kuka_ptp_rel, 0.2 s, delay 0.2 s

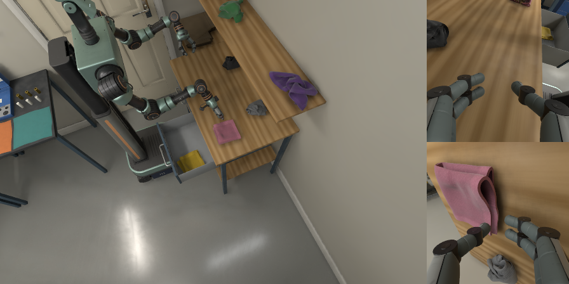R joints 13 -8 92 -38 -84 -98, 556 -308 850, 31 -51 -81, 0 85 -53, 21, tips 0 -20 146, 12 18 147, -12 18 147. L joints 19 24 84 70 -95 23, 533 225 914, 10 -72 -68, -96 -25 12, 39, tips 0 29 146, 12 -28 146, -12 -28 146. Torso joints 743. Base. Camera 302 -1082 2148, 10 43 -90, 93 -35 -6

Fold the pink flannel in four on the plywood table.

R: PTP_REL {A1 1.84, A2 1.15, A3 -0.94, A4 1.76, A5 -3.08, A6 4.37}
R: GRIP(37.2)
R: SET_thumb({thumb_x 0.0, thumb_y -8.6, thumb_z -0.2})
R: SET_index({index_x 0.0, index_y 9.6, index_z 0.0})
R: SET_middle({middle_x 0.0, middle_y 9.7, middle_z 0.0})
L: PTP_REL {A1 0.04, A2 -0.04, A3 -0.07, A4 -0.05, A5 -0.01, A6 -0.02}
L: GRIP(39.9)
